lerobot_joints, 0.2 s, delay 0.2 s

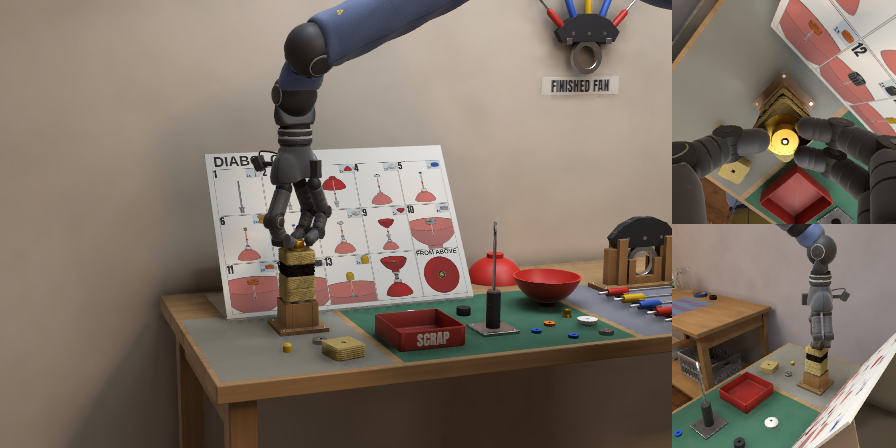R joints 114 2 -139 70 -51 38 -118, 950 1 151, 1 -1 -100, 15 -99 1, 23, tips 0 -24 159, 15 21 160, -15 21 160. Torso joints 673. Camera -181 1271 487, 62 -76 -17, -77 -63 -1
{"j1.pos": 114.1, "j2.pos": 1.5, "j3.pos": -139.0, "j4.pos": 69.5, "j5.pos": -51.0, "j6.pos": 37.6, "j7.pos": -117.8, "grip.pos": 15, "thumb_x.pos": 0.0, "thumb_y.pos": -24.5, "thumb_z.pos": 158.5, "index_x.pos": 15.2, "index_y.pos": 21.1, "index_z.pos": 160.1, "middle_x.pos": -15.2, "middle_y.pos": 20.8, "middle_z.pos": 160.4, "t1.pos": 672.7}

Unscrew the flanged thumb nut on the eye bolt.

{"j1.pos": 109.2, "j2.pos": 4.9, "j3.pos": -127.5, "j4.pos": 66.6, "j5.pos": -63.9, "j6.pos": 30.6, "j7.pos": -74.4, "grip.pos": 18, "thumb_x.pos": 0.0, "thumb_y.pos": -25.5, "thumb_z.pos": 158.5, "index_x.pos": 15.2, "index_y.pos": 23.4, "index_z.pos": 160.0, "middle_x.pos": -15.2, "middle_y.pos": 23.2, "middle_z.pos": 160.5, "t1.pos": 672.7}
